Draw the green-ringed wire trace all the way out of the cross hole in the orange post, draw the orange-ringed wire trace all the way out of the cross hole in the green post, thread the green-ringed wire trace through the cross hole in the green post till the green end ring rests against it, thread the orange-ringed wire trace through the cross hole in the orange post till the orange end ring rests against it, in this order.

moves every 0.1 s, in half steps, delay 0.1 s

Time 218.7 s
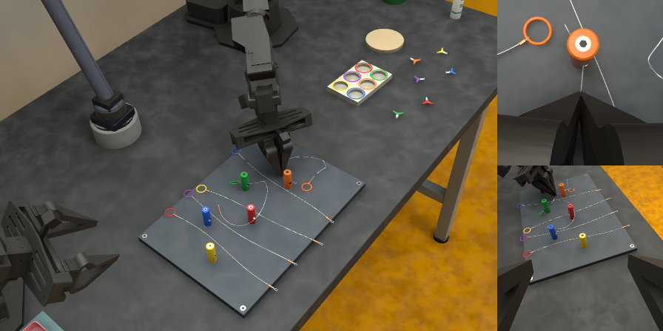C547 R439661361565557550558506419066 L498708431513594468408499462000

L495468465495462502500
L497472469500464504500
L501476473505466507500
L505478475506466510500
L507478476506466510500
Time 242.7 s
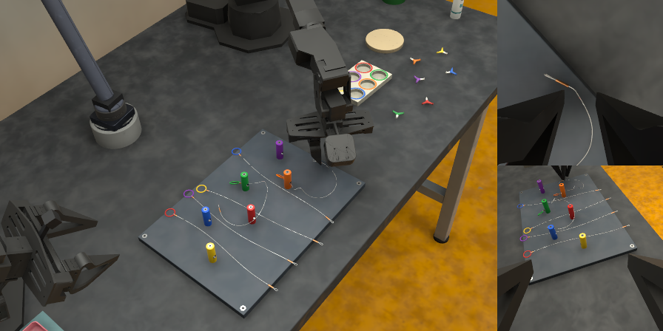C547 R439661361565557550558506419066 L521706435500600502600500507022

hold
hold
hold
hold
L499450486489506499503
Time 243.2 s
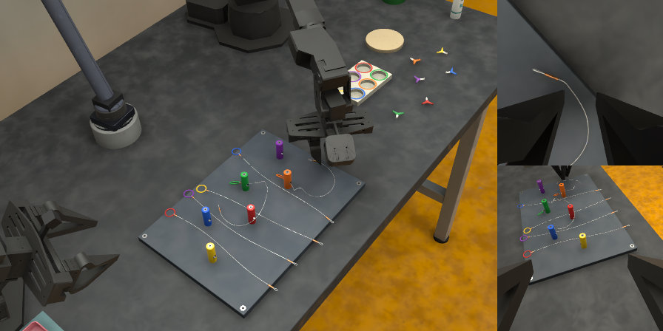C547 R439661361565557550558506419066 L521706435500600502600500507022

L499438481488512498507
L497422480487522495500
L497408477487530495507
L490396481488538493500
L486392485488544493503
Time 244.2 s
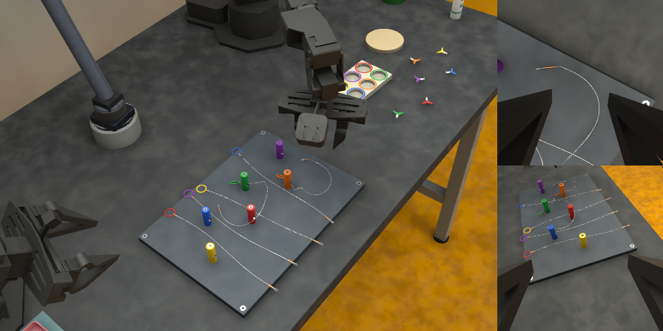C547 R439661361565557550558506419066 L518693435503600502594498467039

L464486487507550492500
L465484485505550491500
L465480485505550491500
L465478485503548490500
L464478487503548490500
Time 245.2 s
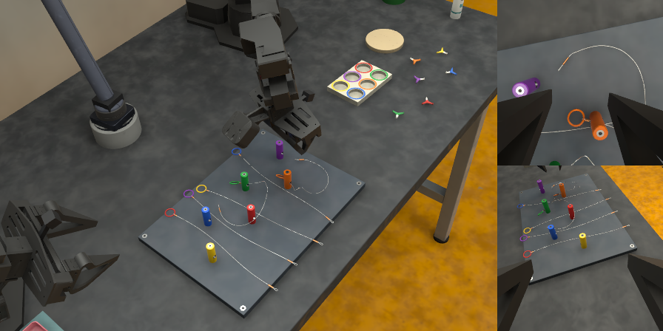C547 R439661361565557550558506419066 L505692433517598509553499415039

L466452490493548487500
L467452489493550487500
L467454489493550487500
L467456489493550487500
L466456490492550486500
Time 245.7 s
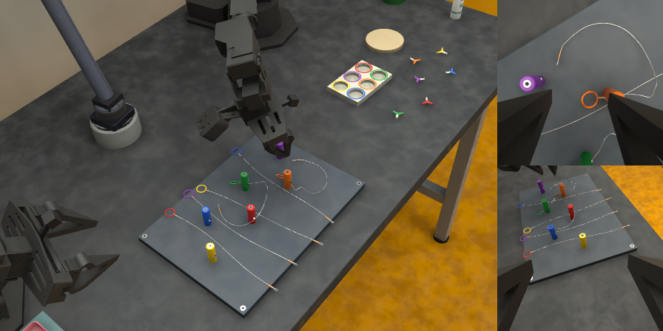C547 R439661361565557550558506419066 L499692432527596505522499402039

L466456490492550486500
L466458490490548485500
L466458490489548487500
L465456492489550487500
L465456492489550487500
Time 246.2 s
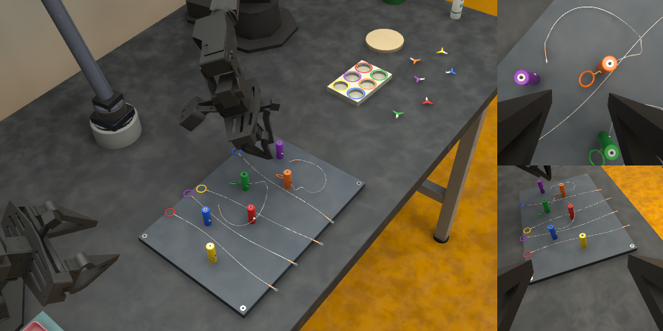C547 R439661361565557550558506419066 L493691430535593495488499401039

L465456492489550487500
L463460493486550488500
L461462492486550488503
L458466490485550489500
L453472490485550489500
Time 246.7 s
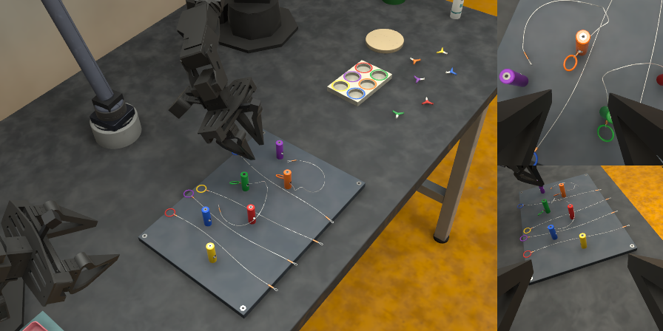C547 R439661361565557550558506419066 L486690430539590480456499410042

L450476490485550489500
L449480492484550491500
L452480491486546492500
L458478490485540494503
L468474491487532495500
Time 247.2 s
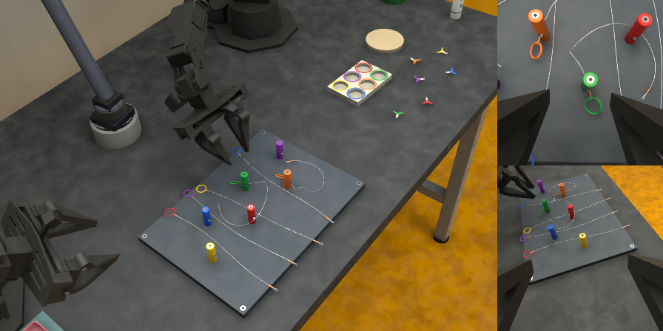C547 R439661361565557550558506419066 L478693429535586464429500430042

L476470493488524498500
hold
hold
hold
hold
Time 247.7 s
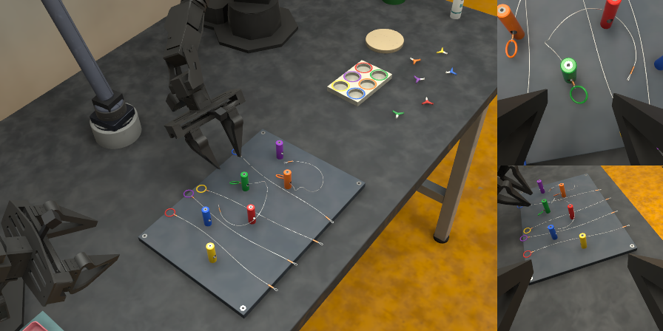C547 R439661361565557550558506419066 L474694428532584457420500440045

hold
hold
L494462494
hold
hold
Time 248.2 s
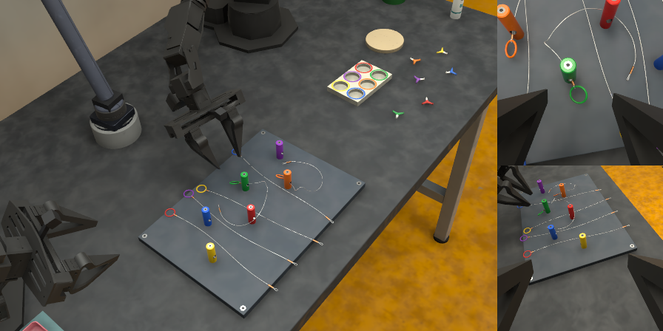C547 R439661361565557550558506419066 L474694428532584457420500440045

hold
L495476488495502504496
L498490483499502511488
L501508478504500521500
L510522474509500528493
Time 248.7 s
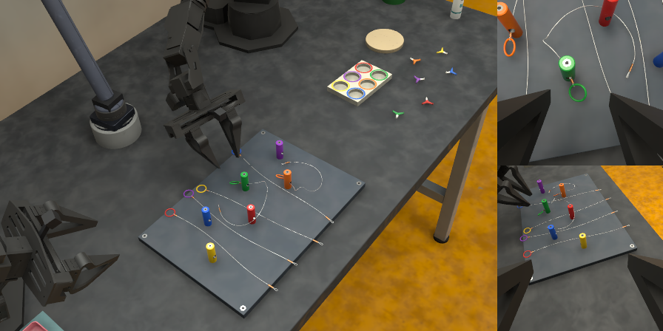C547 R439661361565557550558506419066 L473695428530585457419499441036

L515528474508498530500
L515528477506498526500
L512528484504498518500
L508528491503500511500
L507518492500498504500
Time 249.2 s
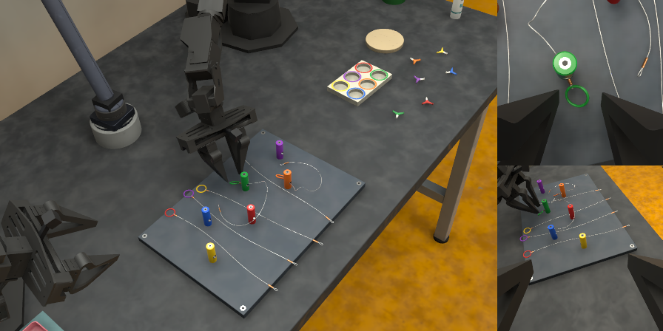C547 R439661361565557550558506419066 L476704426516592465420491441029

L507508492
hold
hold
L507496492497500501484
hold
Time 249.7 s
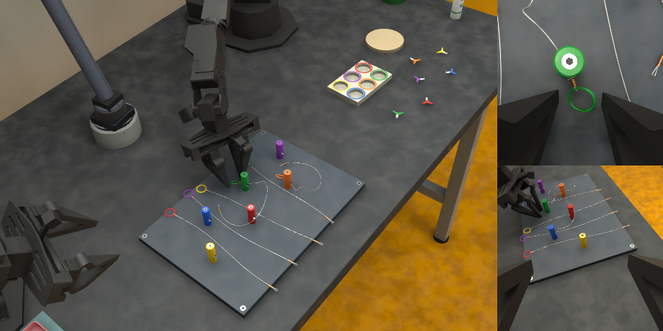C547 R439661361565557550558506419066 L476707426514593467420491440030

hold
L500494491496500500500
hold
L501494494497500501494
hold
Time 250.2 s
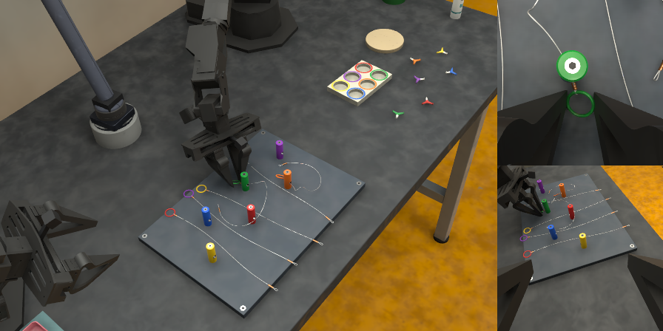C547 R439661361565557550558506419066 L476707426514593467420491440018

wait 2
L501476494495500502500
L504460493492502502500
L505456491490502501500
L506454490
L505456482
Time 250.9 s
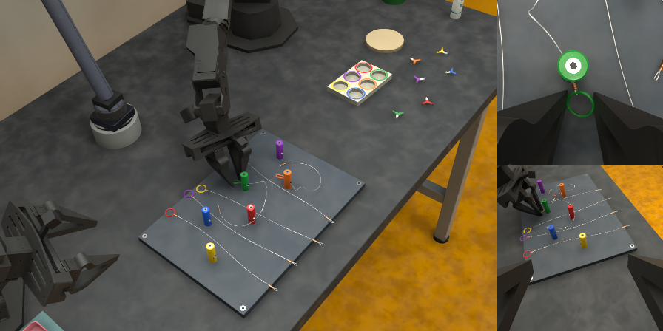C547 R439661361565557550558506419066 L477707426514593466420491441018

L506460478
L508466477
L508472477493500501500
L509478480
L508480482
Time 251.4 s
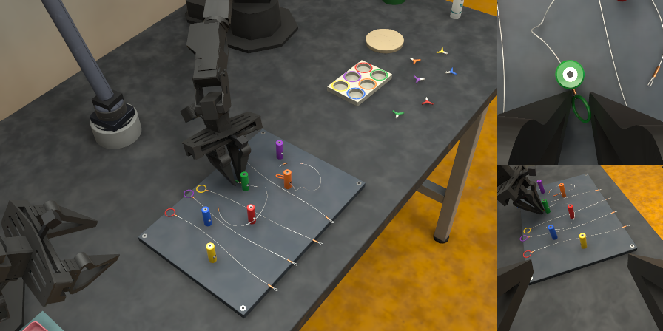C547 R439661361565557550558506419066 L477706425514593465420490441012

hold
hold
L499474490
hold
hold
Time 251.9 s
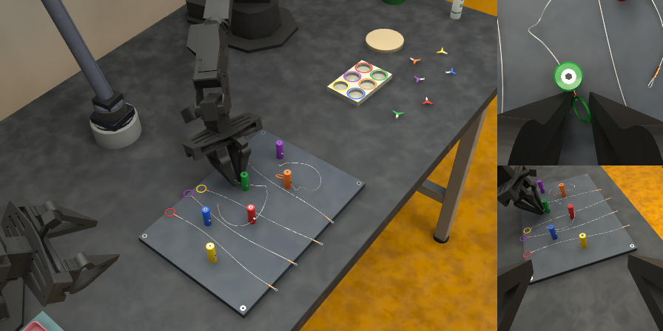C547 R439661361565557550558506419066 L477706425514593466420490441012

hold
hold
L494478490497492498503
L492480491499484493500
L489482491502474488500
L485482494505468482500
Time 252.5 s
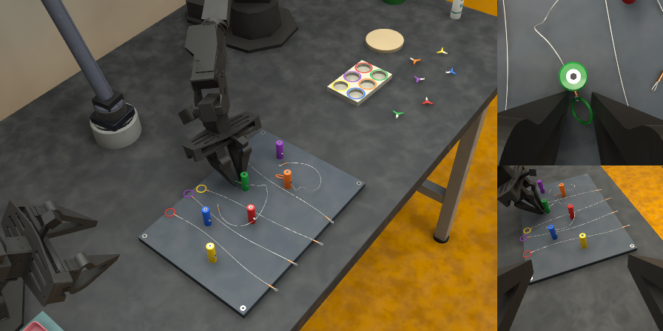C547 R439661361565557550558506419066 L477706425518593468423493436015

L486482497508464482500
L487480499511464481500
L489480499511468485500
L493480496507474488500
L498480492504482493500
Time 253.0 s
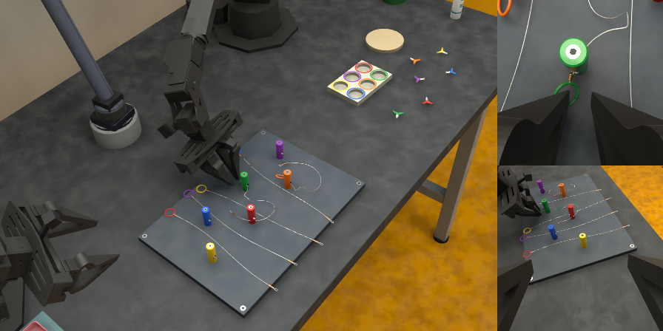C547 R439661361565557550558506419066 L475707427534593484441508420015

L501478489500492496500
hold
hold
hold
L500478488493500501485
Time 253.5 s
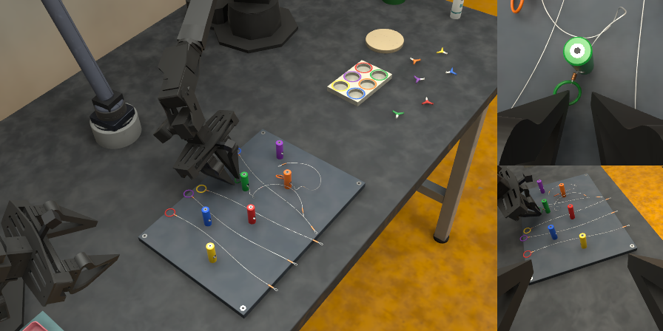C547 R439661361565557550558506419066 L476707427538592489445513417015

hold
hold
hold
hold
hold
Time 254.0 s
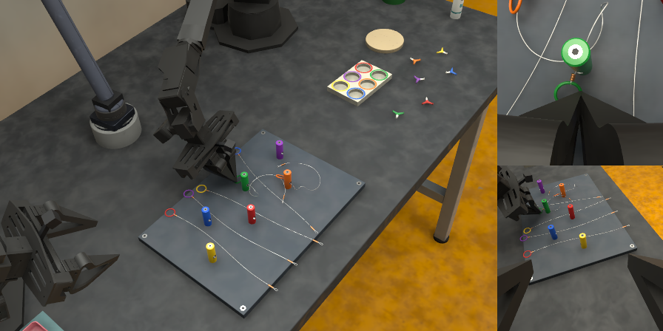C547 R439661361565557550558506419066 L476707427538592489445512417000

hold
hold
hold
L492456489492500502500
L488436489491498504510
L487430490494492506506
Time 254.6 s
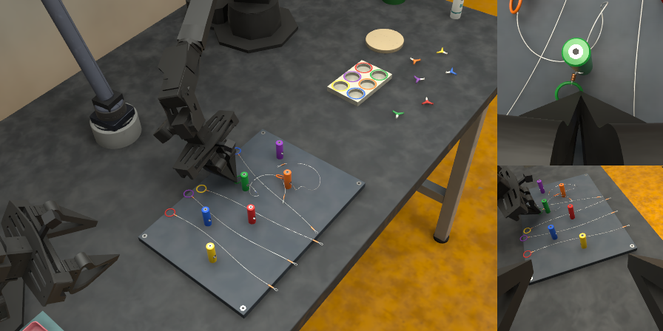C547 R439661361565557550558506419066 L476707427538592489445513417000

L488428489497484510506
L491422488499474513500
L496424486502464517504
L509434489502456517500
L518444489499452518500
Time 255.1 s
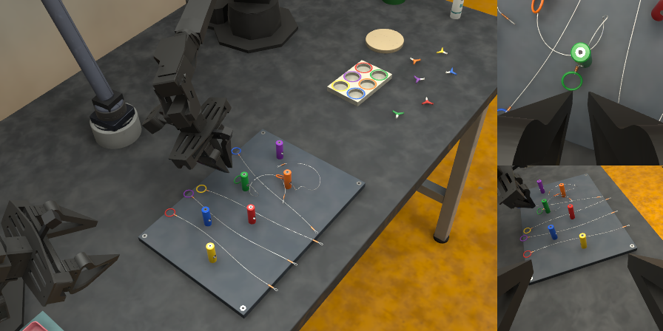C547 R439661361565557550558506419066 L473698427532595497457512411011

L525456489495450518500
L526466487490450517504
L528474483488450516500
L530478480487450515500
L531478478485450514500
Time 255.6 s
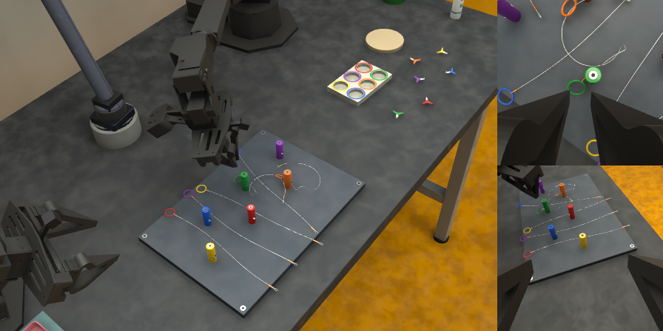C547 R439661361565557550558506419066 L478694426522597505488508401015

L532478479483450513503
L531480478481450513500
L530480480482450511500
L528478479482450511500
L530474480485452510503
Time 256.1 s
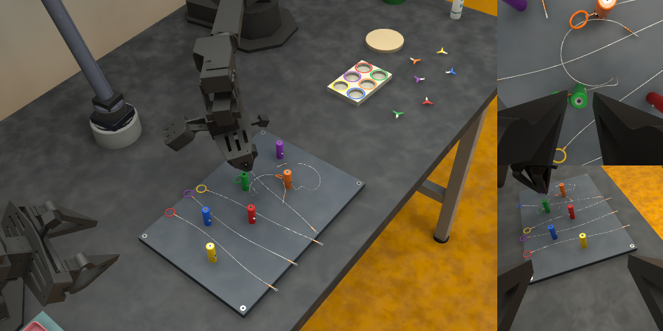C547 R439661361565557550558506419066 L483694423513599503522500403018

L531472478485452510500
L533474477487450511500
L532476479487450511500
L533476482485450510504
L531468485483450509500
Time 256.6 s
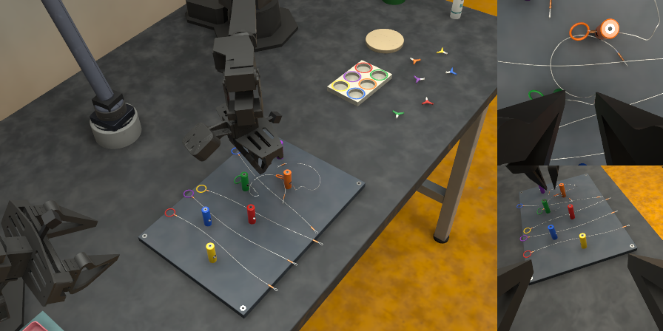C547 R439661361565557550558506419066 L489693421506600501554498416024

L532460488483450509500
L531454490483450509500
L533450486482450508500
L532462484482450508500
L529476484483452509500
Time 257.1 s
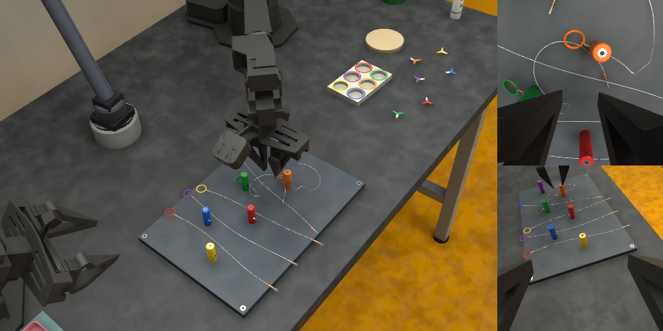C547 R439661361565557550558506419066 L495695419501600496582497442025

L525478484485454510500
L520474486486460508500
L517468487487468507500
L513466489488478505500
L509464492489486503500
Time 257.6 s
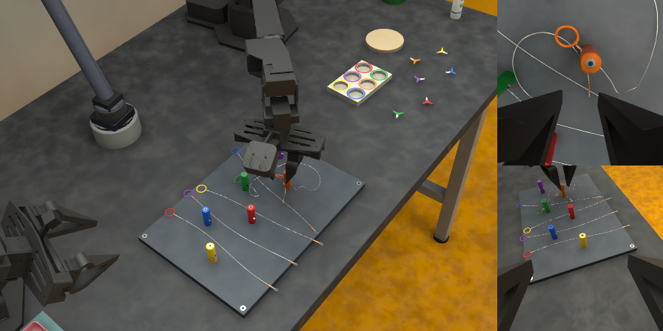C547 R439661361565557550558506419066 L498698418498600493593500464025

hold
L504458493
hold
L504458493489498499495
L502476492494496494500
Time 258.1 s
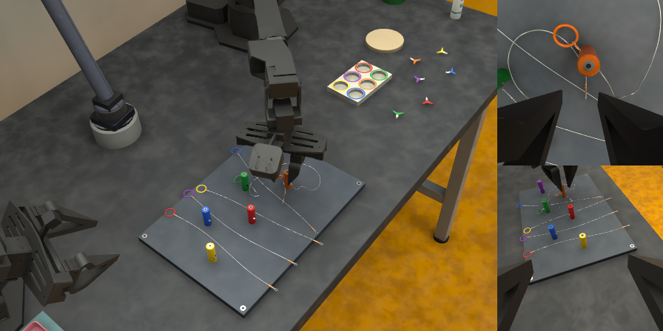C547 R439661361565557550558506419066 L499699418497600492595500467024

L500494491497494489493
L499508490499492486500
L494520490500492484500
L492522489500494488500
L494516490
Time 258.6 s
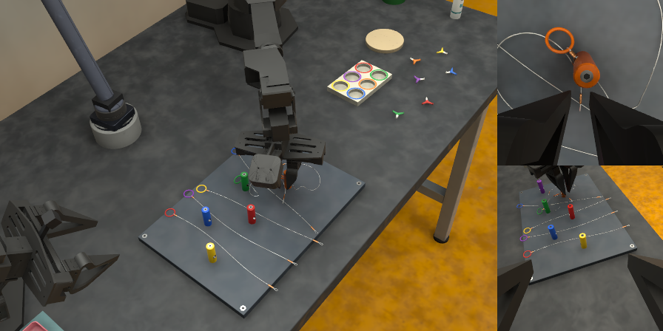C547 R439661361565557550558506419066 L499704418504600495596494472013

L498506492
L500496491
hold
hold
hold
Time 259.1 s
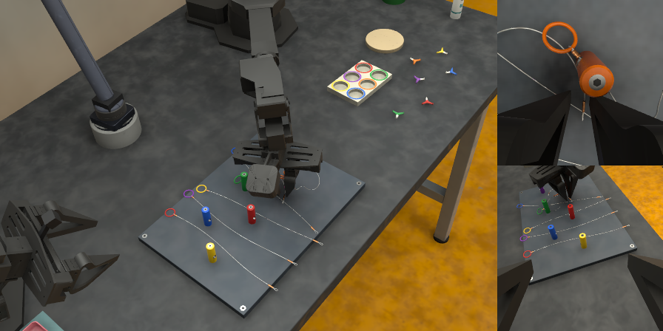C547 R439661361565557550558506419066 L499707417506600495596493472013

L497486496498500499487
hold
L497486496
hold
hold
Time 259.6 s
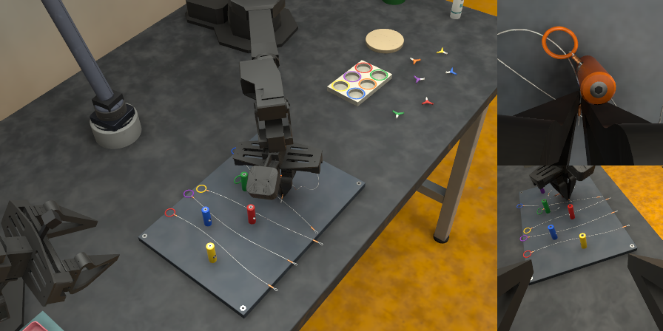C547 R439661361565557550558506419066 L499708418506600496596493472001

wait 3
L495476493493500501500
L492472493
L491468488489496503500
L488462480485492506500
L489458471481486510500
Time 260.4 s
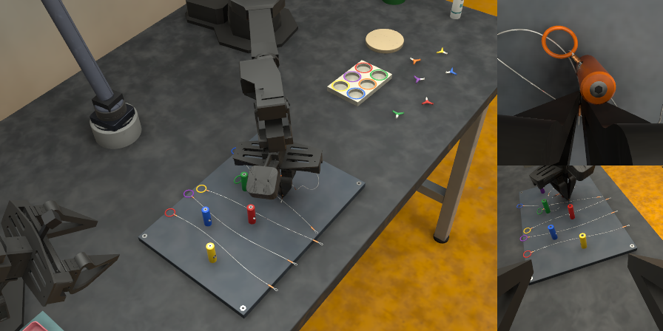C547 R439661361565557550558506419066 L499708418506600496596493473001

L491450463476480514500
L498428455470472513500
L505406450465466513500
L511396451465460510500
L516392452466458508500
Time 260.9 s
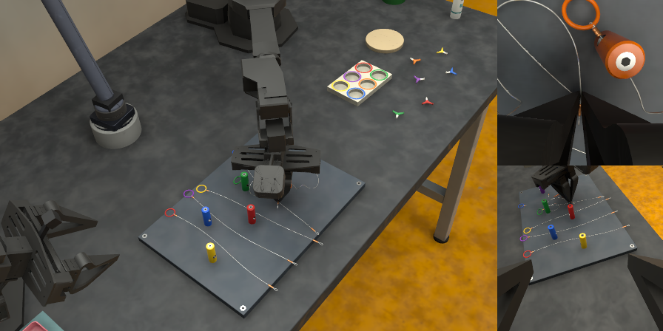C547 R439661361565557550558506419066 L497707413501599488599498487001

L519398451466458508500
L521404450465460510500
L527408448463462509500
L530412450463464509500
L535420453464464507500
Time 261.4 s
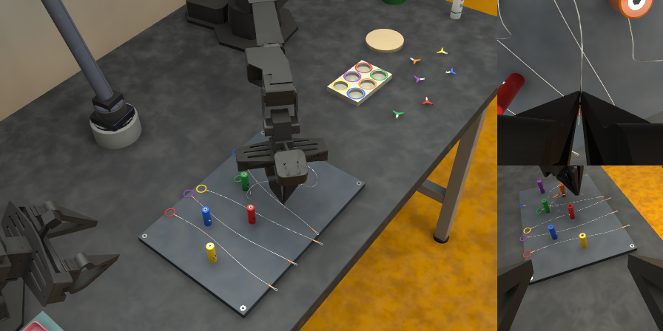C547 R439661361565557550558506419066 L499700407500596473599504515001

L536430456466464508500
L536450461471466507500
L534466464474468506500
L532466463474474506500
L532466460474478506500
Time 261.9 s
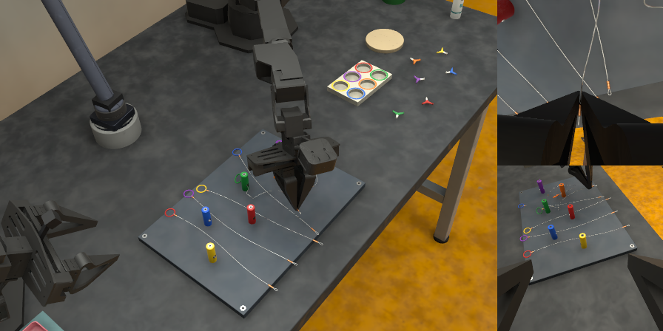C547 R439661361565557550558506419066 L505696399504591459592513537001

L529468461474482506500
L529470461474484506500
L530468459475484504500
L531470462476484502500
L531472465477486503500
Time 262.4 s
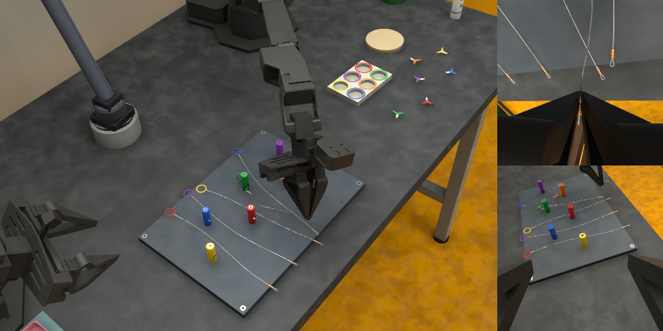C547 R439661361565557550558506419066 L510695393506585447586522545001

L528472467477488501500
L526476471478490502500
L521480475479492500500
L518488480482494499500
L516490484484494500500
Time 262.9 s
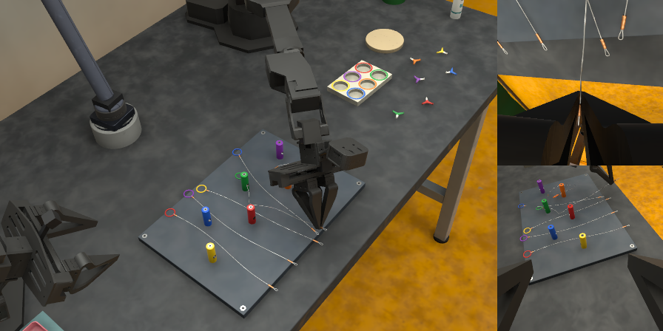C547 R439661361565557550558506419066 L514695388509579439583528549001

L515486486487496499500
L514482487488496500500
L513482489
hold
hold
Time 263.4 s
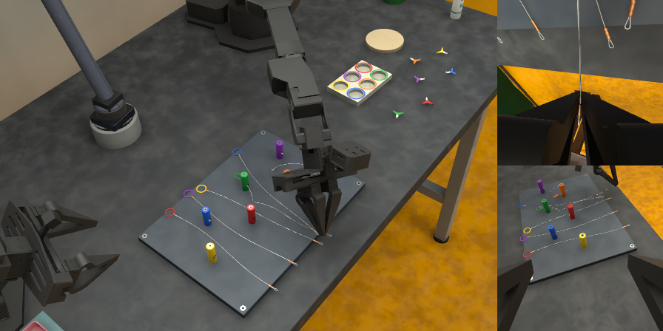C547 R439661361565557550558506419066 L515696386511575434582531548001

hold
hold
L506468494491498500500
L504466493488498500500
L505464491487498499500
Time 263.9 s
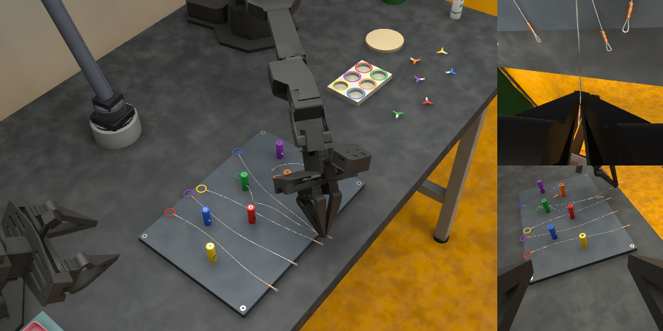C547 R439661361565557550558506419066 L515698386511575435582531549001

L509456489
L512446486487498499500
L512444486
L516440484487496499500
L515440481
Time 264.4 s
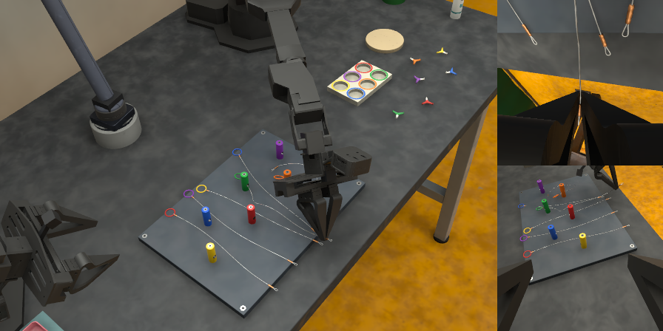C547 R439661361565557550558506419066 L516698386511574433582532548001

L515446481
L513454485488498500500
L513462489
hold
hold
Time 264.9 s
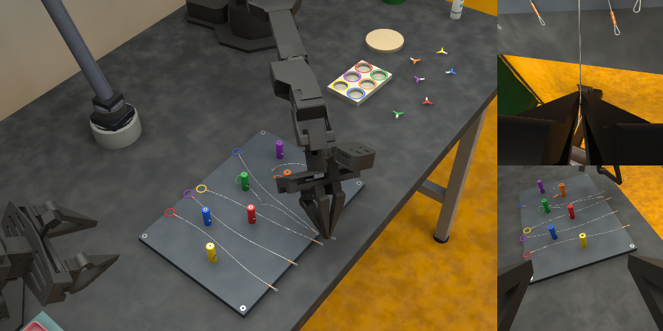C547 R439661361565557550558506419066 L517695384511572431581534548001

hold
L499468493492504493500
L489470491492510489500
L481472489494520483500
L471468486497528477500
